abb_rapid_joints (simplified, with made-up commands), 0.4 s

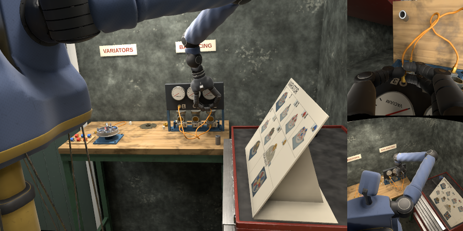R joints 101 37 -123 98 -66 -11 40, 837 -307 138, 21 -18 -96, -32 92 -24, 0, tips 0 -12 160, 15 5 161, -15 11 162. Torso joints 865. Base. Camera -548 -873 579, 83 47 -30, 47 -88 -7
MoveAbsJ [100.8,37.0,-122.6,98.0,-66.0,-11.2,39.7], v10, fine, tool0;
g_MoveTo 0.0;
Set_thumb [0.0,-12.2,159.7];
Set_index [15.2,4.7,161.0];
Set_middle [-15.2,10.5,161.6];
Set_torso [865.1];
Set_base [0.0,0.0,0.0];

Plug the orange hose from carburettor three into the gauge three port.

MoveAbsJ [100.5,36.1,-122.2,96.4,-66.0,-10.7,39.2], v30, fine, tool0;
Set_thumb [0.0,11.4,141.5];
Set_index [15.2,-15.3,147.0];
Set_middle [-15.2,-11.5,147.1];
